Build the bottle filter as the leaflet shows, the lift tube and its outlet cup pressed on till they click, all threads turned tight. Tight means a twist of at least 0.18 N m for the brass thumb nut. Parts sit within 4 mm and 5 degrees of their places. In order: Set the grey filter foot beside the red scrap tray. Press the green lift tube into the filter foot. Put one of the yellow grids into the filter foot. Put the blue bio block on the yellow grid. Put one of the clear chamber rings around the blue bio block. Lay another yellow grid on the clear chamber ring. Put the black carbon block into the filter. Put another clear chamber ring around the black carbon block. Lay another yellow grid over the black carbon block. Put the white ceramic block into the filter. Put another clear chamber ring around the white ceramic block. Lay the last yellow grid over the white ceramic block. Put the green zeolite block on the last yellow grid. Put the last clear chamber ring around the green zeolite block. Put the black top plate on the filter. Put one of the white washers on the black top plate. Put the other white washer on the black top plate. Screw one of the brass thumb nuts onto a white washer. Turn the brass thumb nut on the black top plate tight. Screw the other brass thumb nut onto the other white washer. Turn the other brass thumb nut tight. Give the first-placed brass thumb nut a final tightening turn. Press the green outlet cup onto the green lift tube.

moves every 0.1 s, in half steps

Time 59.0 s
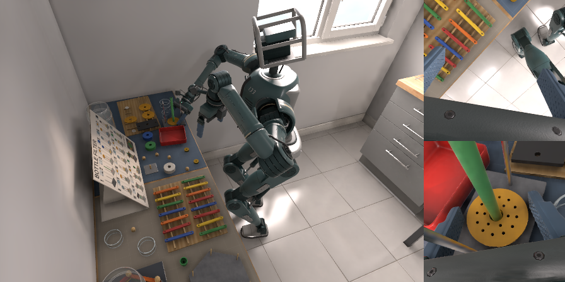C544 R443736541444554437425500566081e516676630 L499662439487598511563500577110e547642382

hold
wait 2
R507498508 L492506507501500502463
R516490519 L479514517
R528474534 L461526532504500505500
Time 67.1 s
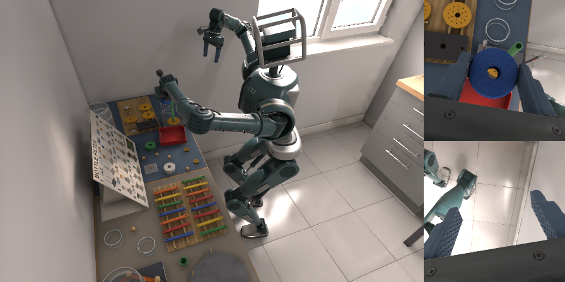C544 R497661582485598488435499576082e545645641 L441691531480579559595501532054e489648434

L504502516
L508504531e497490525
L510504543
L513504549
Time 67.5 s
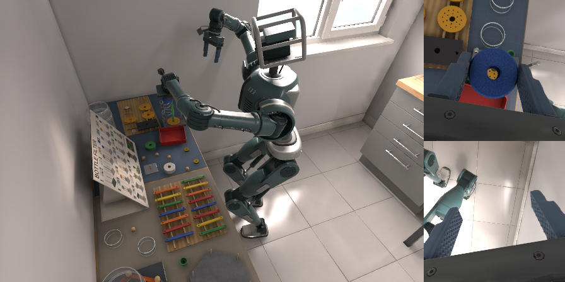C544 R497661582485598488435499576082e545645641 L442692537480579559595501532054e488647439

L512506547500498500500
L509504535
L507504523
L503506512
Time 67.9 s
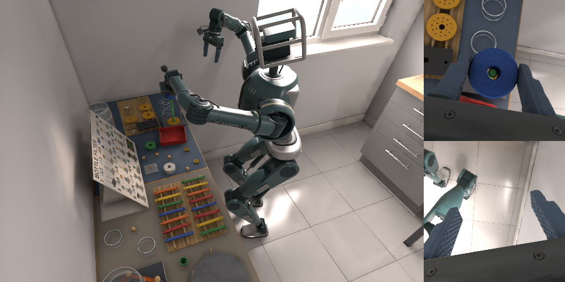C544 R497661582485598488435499576082e545645641 L444693545480579558595501532054e488646445

L499512503
L500518500
L500524500
L500538500
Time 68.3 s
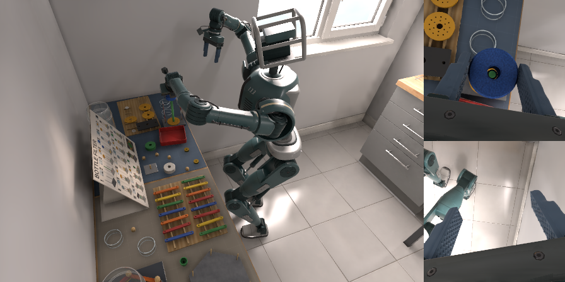C544 R497661582485598488435499576082e545645641 L444697545479579558595501533054e487648446

L500554500
L502568499
L502574499
L502576499
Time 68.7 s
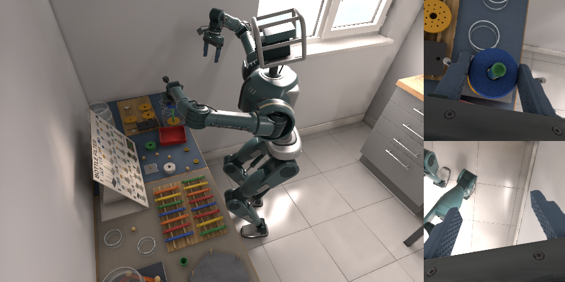C544 R497661582485598488435499576082e545645641 L444710545480579558595500532054e486654446

L500576500
L498576501
L500576500
L500566500e497530510
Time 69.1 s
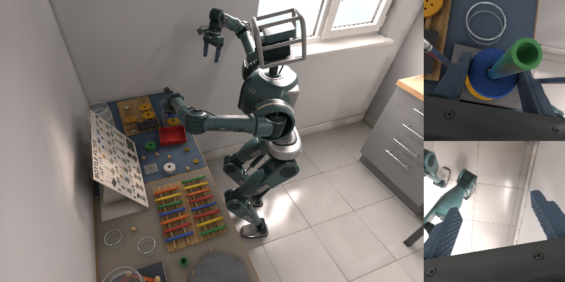C544 R497661582485598488435499576082e545645641 L444726545480579558595500532054e485662447

L499556498e498524507
L499538498e500518504
L502524499e499514503
L500512500e501508502
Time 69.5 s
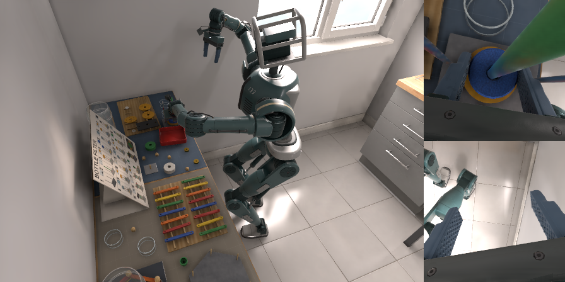C544 R497661582485598488435499576082e545645641 L444735545480579558595500532054e484666449

Le500500500
L500500500
hold
L500500500500500500510
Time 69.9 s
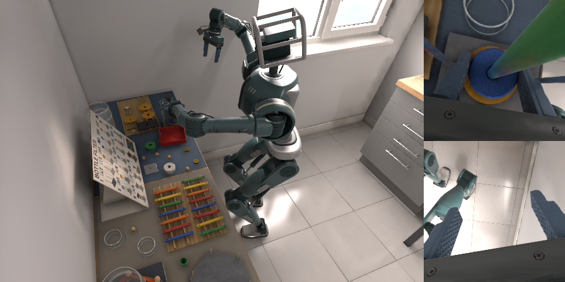C544 R497661582485598488435499576082e545644641 L444735545480579558595501533054e484666449

L500500500500500500505
hold
hold
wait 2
R490510502499500503500 L505494490
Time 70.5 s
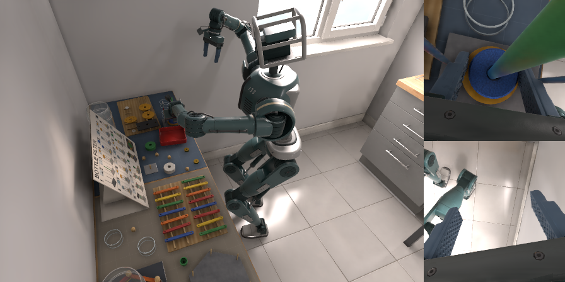C544 R497661582485598488435499576082e545644641 L444735545479579558595501533059e484666449

R477520501494500507500 L508488476
R456538502489500511500 L514474458
R437554503487500516500 L520462441
R424566504484500519500 L524448428
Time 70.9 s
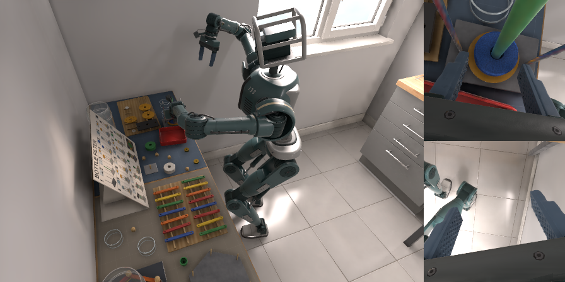C544 R489668583478596482435499576082e546650642 L447730537479578558595501533059e486662440

R417570502481500523500 L529440420499500498500
R413572504479500523500 L534438418496496495500e534444422
R412572505481500523500 L539440418491490493500e539442429
R412572506481500523500 L543442419488486492500e543446434
